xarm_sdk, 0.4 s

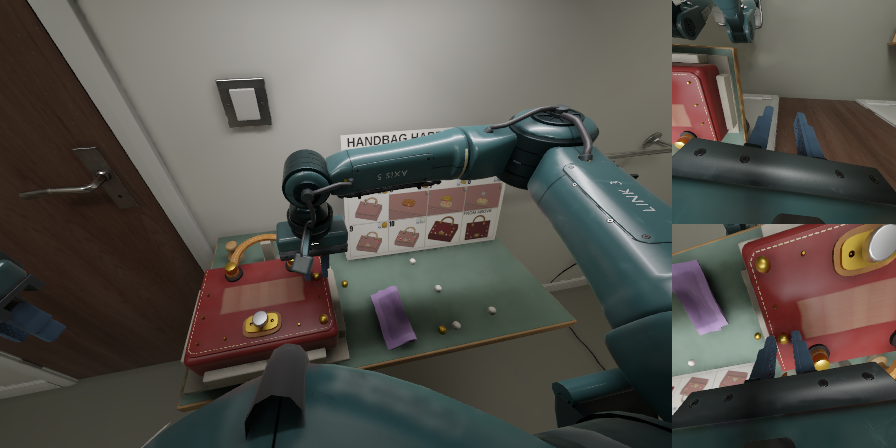R 383 -24 105, 0 0 -100, -1 100 0, 22. L 306 350 173, 0 1 -100, 16 99 1, 30. Base. Head -10 43. Camera 111 -15 483, 72 -13 -68, -18 -98 0
right.set_servo_cartesian([382.6, -23.5, 105.1, -179.9, -0.3, -179.6])
right.set_gripper_position(170)
left.set_servo_cartesian([306.4, 349.9, 173.0, 179.5, 0.1, 170.6])
left.set_gripper_position(232)
base.move(0.0, 0.0, 0.0)
head.move(-10.1, 43.0)

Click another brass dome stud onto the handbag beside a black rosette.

right.set_servo_cartesian([382.6, -23.5, 99.1, -180.0, -0.2, -179.5])
left.set_servo_cartesian([306.4, 349.8, 172.6, 179.5, 0.1, 170.7])
base.move(-0.1, -0.1, 0.0)
